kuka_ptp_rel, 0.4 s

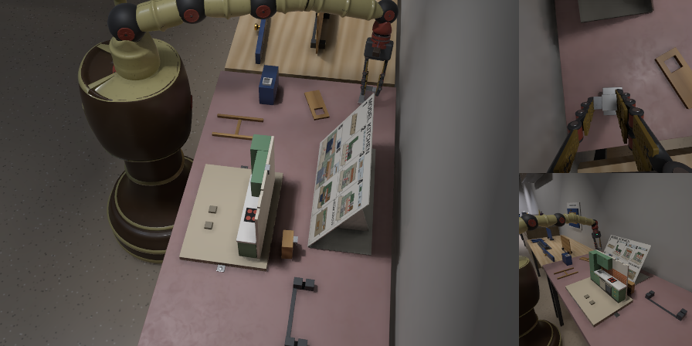R joints -2 75 4 25 -20 82 -68, 866 -58 77, -10 -34 -94, -96 28 0, 36. Torso joints 219. Base. Camera 474 -1525 1511, -1 61 -79, 100 -2 -2

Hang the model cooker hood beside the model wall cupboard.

PTP_REL {A1 2.09, A2 -18.87, A3 9.38, A4 16.18, A5 -1.04, A6 -7.14, A7 -0.05}
GRIP(27.7)
